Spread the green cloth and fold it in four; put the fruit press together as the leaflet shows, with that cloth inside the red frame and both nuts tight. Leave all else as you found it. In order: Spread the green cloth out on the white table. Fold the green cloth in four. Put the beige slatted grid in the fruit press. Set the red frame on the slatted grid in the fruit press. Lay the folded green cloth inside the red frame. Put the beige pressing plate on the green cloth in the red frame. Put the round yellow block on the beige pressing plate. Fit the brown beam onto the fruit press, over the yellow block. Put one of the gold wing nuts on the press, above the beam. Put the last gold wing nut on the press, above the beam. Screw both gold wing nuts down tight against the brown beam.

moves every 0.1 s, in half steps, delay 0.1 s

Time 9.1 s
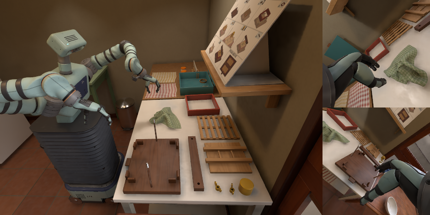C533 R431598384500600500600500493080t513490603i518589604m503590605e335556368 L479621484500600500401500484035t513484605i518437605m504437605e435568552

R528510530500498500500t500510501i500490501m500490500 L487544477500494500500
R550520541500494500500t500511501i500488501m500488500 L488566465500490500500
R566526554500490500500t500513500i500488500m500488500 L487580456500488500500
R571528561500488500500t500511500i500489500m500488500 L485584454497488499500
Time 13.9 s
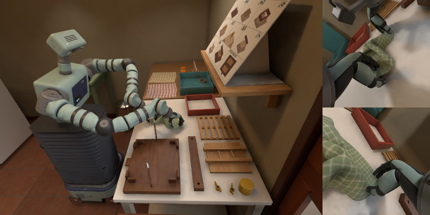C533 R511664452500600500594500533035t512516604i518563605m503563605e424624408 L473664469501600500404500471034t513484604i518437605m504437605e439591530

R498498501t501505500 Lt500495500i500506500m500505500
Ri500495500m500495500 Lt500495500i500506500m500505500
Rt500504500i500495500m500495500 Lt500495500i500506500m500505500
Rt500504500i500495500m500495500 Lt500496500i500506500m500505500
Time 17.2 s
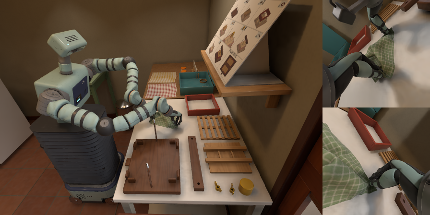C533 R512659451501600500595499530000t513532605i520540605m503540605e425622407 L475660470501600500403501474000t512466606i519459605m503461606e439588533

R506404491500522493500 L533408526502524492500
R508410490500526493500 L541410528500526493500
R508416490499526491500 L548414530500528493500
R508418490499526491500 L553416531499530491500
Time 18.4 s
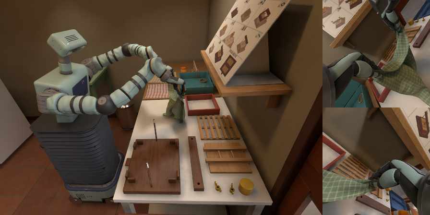C533 R520606444519598495595481474000t513532605i520540605m503539605e431595414 L508605488518598492409519536000t511466606i519459605m503461606e435574561

R513450498497518492500 L562452523498522494500
R513456501497518492500 L561456521498520494500
R510464500497516495500 L551464518497518492500
R504472499498512497500 L536474514498514494500
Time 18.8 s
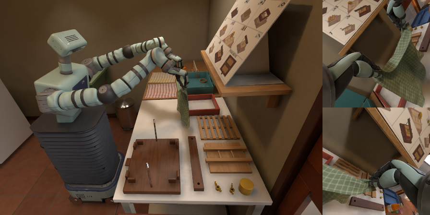C533 R523595444522597491589476462000t513532605i520540605m503539605e431586423 L523595494519597487417523550000t511466606i519459605m503461606e437576554

R500484500 L517486508
R497494499499502498500
R494498499 L494496499501500497500
hold
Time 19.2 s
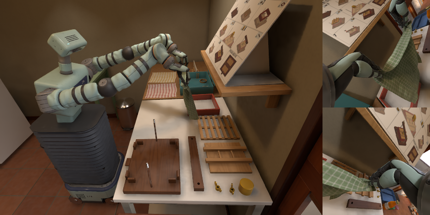C533 R525591444523597488587474457000t513532605i520540605m503539605e431582428 L528592495521597485420526555000t511466606i519459605m503461606e438576546

hold
hold
hold
R492500498 L493498500
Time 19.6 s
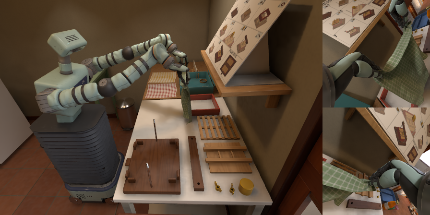C533 R525591444523597488586474457000t513532605i520540605m503539605e431582428 L528592495521596485421526555000t511466606i519459605m503461606e438576547

L490500500
R492500498
hold
hold
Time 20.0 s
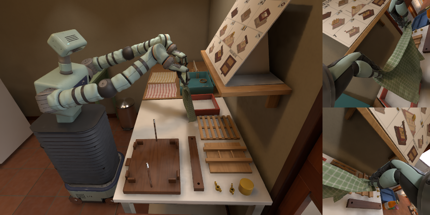C533 R525592443523597488586474457000t513532605i520540605m503539605e431583427 L528592495522596485421526555000t511466606i519459605m503461606e438577548

hold
hold
hold
hold
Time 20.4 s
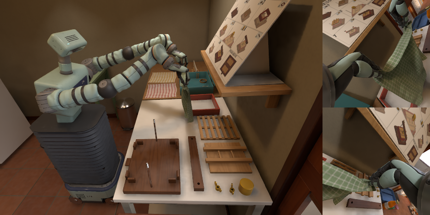C533 R525592443523597488586474457000t513532605i520540605m503539605e431583427 L528592495521596485421526555000t511466606i519459605m503461606e438577548

hold
hold
hold
hold
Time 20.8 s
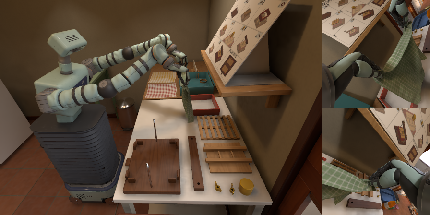C533 R525592443523597488586474457000t513532605i520540605m503539605e431583427 L528592495521596485421526555000t511466606i519459605m503461606e438577548

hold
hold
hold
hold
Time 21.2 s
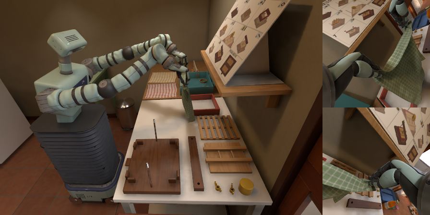C533 R525592443523597488586474457000t513532605i520540605m503539605e431583427 L528592495521596485421526555000t511466606i519459605m503461606e438577548

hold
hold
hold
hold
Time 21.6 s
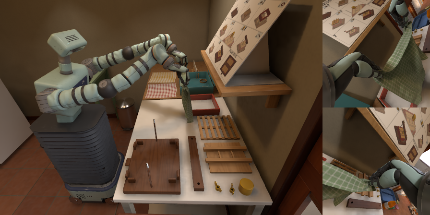C533 R525592443523597488586474457000t513532605i520540605m503539605e431583427 L528592495521596485421526555000t511466606i519459605m503461606e438577548

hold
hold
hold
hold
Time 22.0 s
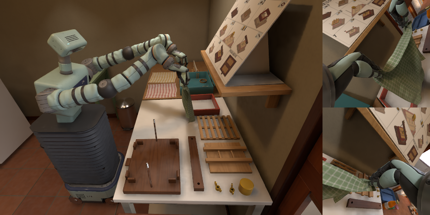C533 R525592443523597488586474457000t513532605i520540605m503539605e431583427 L528592495521596485421526555000t511466606i519459605m503461606e438577548

R476514497501500502500 L475514503501500502500
R456532496502500503500e501546448 L454532507502500503500
R443546495503500505500e498556441 L442546511503500505500
R434552497503500508500e493560444 L437552511505500507500
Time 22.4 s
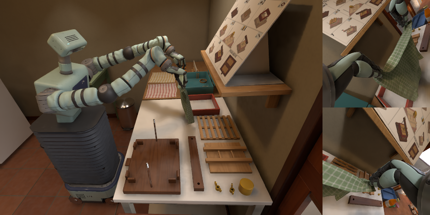C533 R520596443522597489587475457000t513532605i520540605m503539605e431588421 L523596496521597486420525555000t511466606i519459605m503461606e437578556

R432556496503500508500e492560452 L434556509505500507500e488512557
R433558498503502508500e489558459 L434558507505500507500e487510548
R435558501503502508500 L436558505505502507500
R436560503503500508500 L436560505503502508500
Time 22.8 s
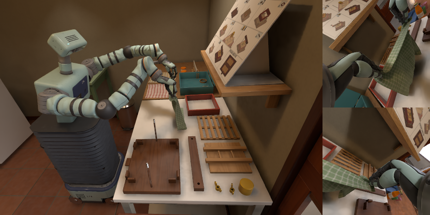C533 R506608443518598491588480456000t513532605i520540605m503539605e429601408 L510608498517598489419520555000t511466606i519459605m503461606e434580570

R436558503503500508500 L436560505503500508500
R435558504503500508500 L436560505505500507500
R435558501503500508500 L436558503505500507500
R435560501503500508500 L436558503505500507500
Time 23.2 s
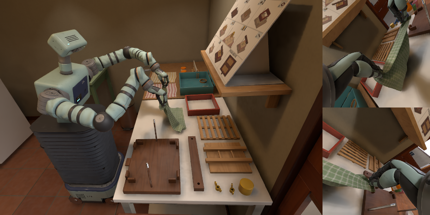C533 R493622444514599493589485456000t513533605i520540605m503539605e425613401 L496622499513599491419515556000t511466606i519459605m503461606e431584579

R436560503503502508500 L437558504505500507500
R436558503503502508500 L437558504505500507500
R436558503503500508500 L437558504505500507500
R436558503503500508500 L437558504505500507500
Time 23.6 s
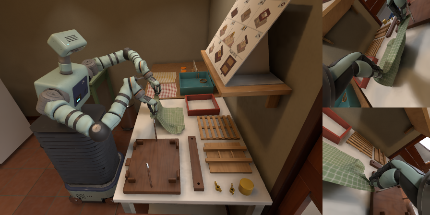C533 R479636444509599496589490455000t513533605i520540605m503539605e420621395 L482636500508599495418510556000t511466606i519459605m503461606e429588583

R436558505503500508500 L437558504505502507500
R439556503502500506500e478516479 L439558503503502505500
R448550502502500506500e482504478 L450550501503500505500
R461544503502500506500e485510486 L460544501503500505500
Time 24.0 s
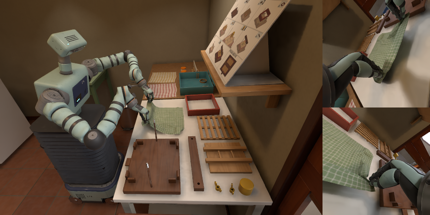C533 R465649445505600498589495455000t513533605i520540605m503539605e415626390 L469650501505600497418505557000t511466606i519459605m503461606e428594586

R471540500502500506500 L470540502502500503500
R477536501 L480538502501500504500
R481534501501500502500 L483534500502500503500
R484532501502500503500 L484530501502500503500
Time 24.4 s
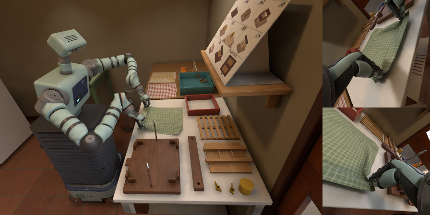C533 R458659446501600499590498455000t513533605i520540605m503539605e411630387 L462659501501600499418502557000t511466606i519459605m503461606e427599586

R488518501 L488518501501500502500
L496504501
hold
hold
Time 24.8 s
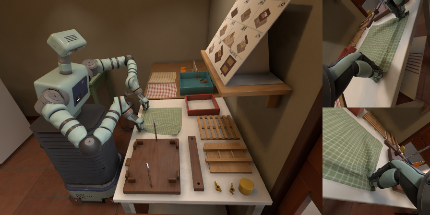C533 R456664446500600500590500456000t513533605i520540605m503539605e409633387 L460664501500600500418500557000t511466606i519459605m503461606e428602586

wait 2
R492498496 L493498500
R486498490 L487500502
R484498487 L484500501
R485498489 L486500500
